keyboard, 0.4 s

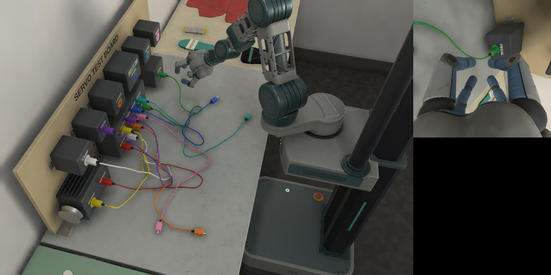R -75 1016 1203, -60 71 36, 1 -45 89, 42, tips 0 -31 158, 30 0 157, 0 30 157, -30 0 157. Base. Camera 1932, 1 76 65, 100 -1 0

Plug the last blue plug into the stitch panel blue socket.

> d22 r2 s25 k7 e25 l7 z2
